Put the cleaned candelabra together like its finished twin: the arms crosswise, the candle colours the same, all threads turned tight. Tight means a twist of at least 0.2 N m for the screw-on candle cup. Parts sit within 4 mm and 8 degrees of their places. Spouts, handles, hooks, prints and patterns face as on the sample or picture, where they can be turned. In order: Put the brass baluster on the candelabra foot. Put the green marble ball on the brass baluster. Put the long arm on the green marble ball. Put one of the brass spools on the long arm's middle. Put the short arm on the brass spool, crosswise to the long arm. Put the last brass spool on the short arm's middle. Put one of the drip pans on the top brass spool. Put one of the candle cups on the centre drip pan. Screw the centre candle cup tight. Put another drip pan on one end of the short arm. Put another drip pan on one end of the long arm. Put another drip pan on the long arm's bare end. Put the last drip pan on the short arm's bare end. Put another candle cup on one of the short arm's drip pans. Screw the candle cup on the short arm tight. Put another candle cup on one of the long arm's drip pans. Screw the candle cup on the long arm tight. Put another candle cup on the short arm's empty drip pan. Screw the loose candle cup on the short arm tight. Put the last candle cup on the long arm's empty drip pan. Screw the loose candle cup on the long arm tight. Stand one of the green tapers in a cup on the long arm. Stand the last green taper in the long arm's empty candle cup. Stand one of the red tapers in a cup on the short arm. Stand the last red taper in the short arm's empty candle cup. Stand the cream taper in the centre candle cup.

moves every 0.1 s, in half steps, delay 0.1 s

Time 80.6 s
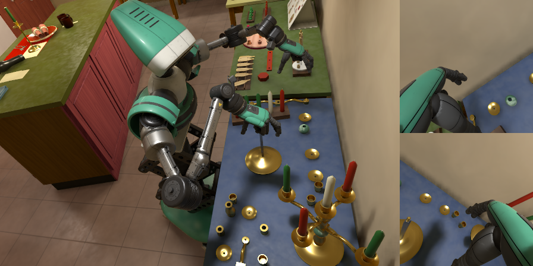C544 R517681423500600501598501481096t515488623i524605624m506606625r490540566l479539560e450671362 L562676496499600499402499520096t515512623i524395624m506394625r490460566l479461560e510665573

R491426530518470499500t500511501i500488500m500488500
R480418514520466500500t500512500i500490499m500488500
R467418488520466500500t500511500i500496500m500490500
R457426463520466500500t500506500i500496500m500495500
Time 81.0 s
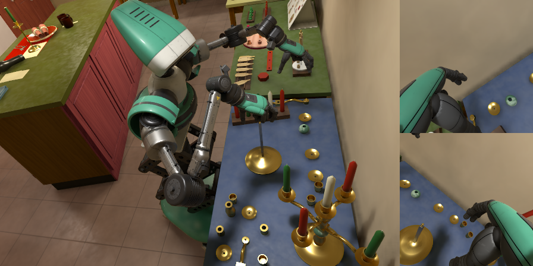C544 R515669428499599511600501500076t515500624i524589625m506593625r490540566l479539560e453669363 L562676496499600499402499520096t515512623i524395624m506394625r490460566l479461560e510665573

R449444444521466502500t500502500m501500500
R448462436521466504500t500509500i500494500m500497500r500500499l500500499
R453490442517468505500t500502500i500499500m500498500
R458514449515472505500t500508500i500496500m500495500e385474484
